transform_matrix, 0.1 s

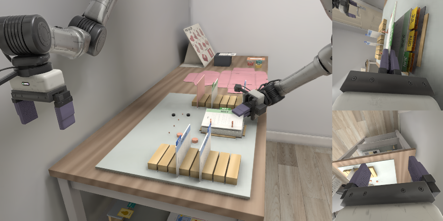R 580 -222 1005, 0 0 -100, 0 -100 0, 94. L 87 136 834, 74 -64 -21, -28 0 -96, 3. Base. Camera 949 199 1224, -85 -34 -40, -34 94 -6
right matrix: 1.000 0.000 0.000 0.580 0.000 -1.000 -0.001 -0.222 0.000 0.001 -1.000 1.005; gripper: 0.094
left matrix: -0.615 -0.278 0.738 0.087 -0.768 0.002 -0.640 0.136 0.176 -0.961 -0.214 0.834; gripper: 0.003
base: 0.000 0.000 0.000

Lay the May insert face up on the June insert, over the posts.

left matrix: -0.616 -0.277 0.737 0.087 -0.768 0.002 -0.640 0.136 0.176 -0.961 -0.214 0.835; gripper: 0.017
